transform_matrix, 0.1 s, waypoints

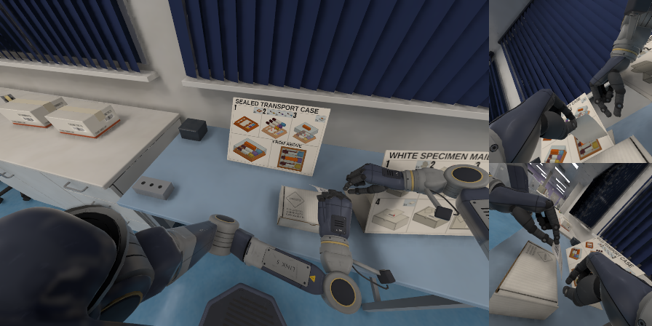R 520 -205 139, 6 42 -91, 13 90 42, 0, tips 15 37 124, 16 56 125, 6 43 74, -10 40 66, -21 39 59. L 447 -133 173, 88 10 -47, -47 -6 -88, 0, tips 15 -43 124, 16 -53 125, 7 -46 63, -10 -43 56, -22 -42 51. Base. Head 19 46. Camera 109 24 598, 65 23 -72, 33 -94 0
right matrix: -0.989 0.134 0.062 0.520 0.148 0.896 0.418 -0.205 0.001 0.422 -0.906 0.139; gripper: 0.000; thumb: 0.015 0.037 0.124; index: 0.016 0.056 0.125; middle: 0.006 0.043 0.074; ring: -0.010 0.040 0.066; little: -0.021 0.039 0.059
left matrix: 0.113 -0.465 0.878 0.447 -0.994 -0.056 0.099 -0.133 0.003 -0.883 -0.469 0.173; gripper: 0.000; thumb: 0.015 -0.043 0.124; index: 0.016 -0.053 0.125; middle: 0.007 -0.046 0.063; ring: -0.010 -0.043 0.056; little: -0.022 -0.042 0.051
base: 0.000 0.000 0.000
head: 0.334 0.809

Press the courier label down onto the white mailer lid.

right matrix: -0.987 0.144 0.069 0.520 0.160 0.894 0.419 -0.204 -0.001 0.424 -0.906 0.139; gripper: 0.001; thumb: 0.014 0.037 0.124; little: -0.021 0.039 0.060
left matrix: 0.111 -0.476 0.873 0.446 -0.994 -0.050 0.099 -0.134 -0.003 -0.878 -0.478 0.174; thumb: 0.016 -0.055 0.119; index: 0.018 -0.040 0.120; middle: 0.006 -0.045 0.063; little: -0.021 -0.041 0.052
head: 0.340 0.819
